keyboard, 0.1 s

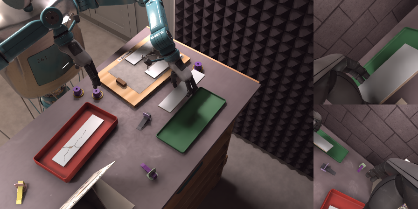R -272 880 825, 0 100 0, 69 0 -72, 96, tips 15 -12 123, 21 106 124, 4 106 125. L 65 1051 897, 2 100 -1, -78 2 62, 53, tips 15 -13 125, 24 -81 126, 7 -81 125. Base. Camera 1130, -3 79 62, 100 3 0

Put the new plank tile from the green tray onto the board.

L> a20 w15 x15
